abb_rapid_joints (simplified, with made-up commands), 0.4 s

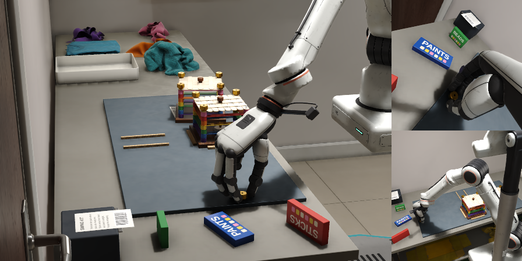R joints -37 30 105 -58 19 65, 601 376 33, -1 0 -100, 96 26 -1, 21, tips 21 45 177, 33 85 178, 9 87 178, -14 57 94, -30 55 85. Torso joints 482. Base. Camera 981 1706 711, -18 -92 -36, -98 20 0
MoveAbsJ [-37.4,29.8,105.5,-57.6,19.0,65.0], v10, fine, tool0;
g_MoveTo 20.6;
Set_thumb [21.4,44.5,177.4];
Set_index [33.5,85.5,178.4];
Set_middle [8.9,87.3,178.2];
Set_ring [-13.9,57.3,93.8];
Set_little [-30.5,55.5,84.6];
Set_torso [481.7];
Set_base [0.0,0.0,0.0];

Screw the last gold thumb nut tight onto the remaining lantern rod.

MoveAbsJ [-37.4,29.5,105.5,-57.0,19.3,64.2], v10, fine, tool0;
g_MoveTo 0.3;
Set_thumb [21.4,50.5,176.6];
Set_index [33.5,79.6,178.4];
Set_middle [8.9,79.5,178.2];
Set_ring [-13.9,57.3,93.7];
Set_little [-30.2,55.5,84.7];
Set_base [-0.1,0.0,0.0];
